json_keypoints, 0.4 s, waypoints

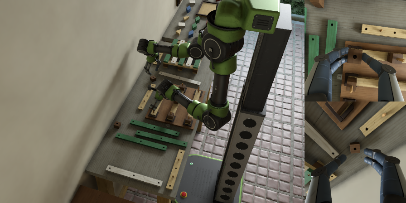R 515 -320 931, 0 0 -100, 61 79 0, 42, tips 0 -30 145, 12 29 146, -12 29 146. L 414 -3 940, 36 3 -93, -2 -100 -4, 25, tips 0 21 144, 12 -22 146, -12 -22 146. Base. Camera 56 1236 2231, 20 -68 -70, -96 -29 0
{"right": {"points": [514.8, -320.3, 1051.4, 495.9, -344.7, 931.4, 533.6, -295.6, 931.4], "thumb": [0.0, -30.2, 145.2], "index": [11.5, 28.7, 146.1], "middle": [-11.5, 28.8, 146.2]}, "left": {"points": [370.5, -6.9, 1052.1, 413.9, -25.6, 939.4, 414.6, 19.7, 941.3], "thumb": [0.0, 20.8, 143.8], "index": [11.5, -21.7, 145.7], "middle": [-11.5, -21.7, 145.9]}, "base": [0.0, 0.0, 0.000]}

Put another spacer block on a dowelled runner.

{"right": {"points": [514.9, -320.4, 1051.4, 495.9, -344.9, 931.4, 533.6, -295.5, 931.5], "thumb": [0.0, -30.0, 145.2], "index": [11.5, 28.9, 146.1], "middle": [-11.5, 28.1, 146.2]}, "left": {"points": [370.6, -6.8, 1046.1, 414.2, -18.3, 933.8, 414.7, 12.5, 935.1], "thumb": [0.0, -6.8, 131.5], "index": [11.5, 4.7, 134.7], "middle": [-11.5, 4.6, 135.0]}}
